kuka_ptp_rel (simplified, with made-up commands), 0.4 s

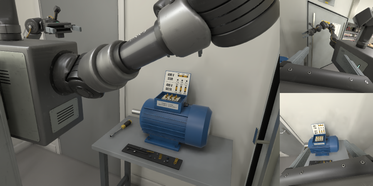R joints 41 123 -12 144 -46 -7 -41, 406 -460 597, 87 -3 -50, 2 -100 9, 110. L joints 72 29 -24 116 -58 44 -89, 370 61 672, -46 -89 -7, -88 46 -6, 110. Torso joints 779. Base. Camera -370 -564 701, 89 32 -33, 35 -94 2

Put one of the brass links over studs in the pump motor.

R: PTP_REL {A1 0.37, A2 0.29, A3 0.03, A4 0.25, A5 -0.02, A6 0.24, A7 0.23}
L: PTP_REL {A1 -0.10, A2 0.11, A3 0.26, A4 0.33, A5 0.10, A6 0.01, A7 0.28}
SET_base({forward 97.9, left -6.3, turn_left -7.74})
